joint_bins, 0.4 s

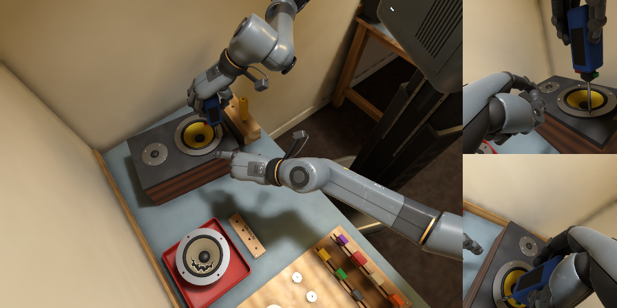R joints 36 30 -49 114 12 -96 62, 562 -60 338, 2 -8 -100, 100 -4 2, 35, tips 13 25 123, 26 74 125, 6 79 124, -16 82 121. L joints 19 53 -57 110 -1 -22 83, 533 56 237, 15 -52 -84, -93 21 -30, 0, tips 35 -78 94, 30 -110 121, 6 -40 65, -13 -38 59. Torso joints 861. Base. Camera 583 409 928, -5 -48 -87, -97 25 -9

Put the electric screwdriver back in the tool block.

125 137 132 136 139 142 107 52 129 128 128 127 127 128 127 128 128 128 128 128 127 128 128 128 128 129 128 0 128 128 128 128 128 128 128 128 128 128 128 128 128 128 128 128
